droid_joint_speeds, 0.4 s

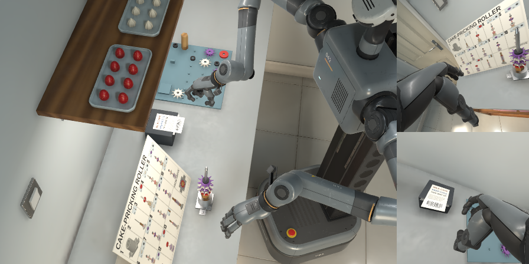R joints 69 82 -106 130 28 -67 137, 501 -262 934, 8 15 -98, 70 -71 -5, 25, tips 17 18 108, 26 74 110, 6 44 75, -13 40 66. L joints 21 93 -35 131 50 -54 61, 530 301 1049, 1 0 -100, -100 0 -1, 96, tips 17 13 122, 29 -106 123, 6 -107 125, -18 -107 121. Torso joints 737. Base. Camera 841 835 2437, -16 -53 -83, -96 28 1

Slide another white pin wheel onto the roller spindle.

[-0.30, 0.53, -0.06, -0.02, -0.31, 0.39, -0.02, 0.74, 0.000, 0.000, 0.000, 0.000, 0.000, 0.000, 0.000, 0.000, 0.000, 0.000, 0.000, 0.000, 0.00, 0.00, 0.00, 0.00, 0.00, 0.00, 0.00, 0.00, 0.000, 0.000, 0.000, 0.000, 0.000, 0.000, 0.000, 0.000, 0.000, 0.000, 0.000, 0.000, 0.000, 0.000, 0.000, 0.000]
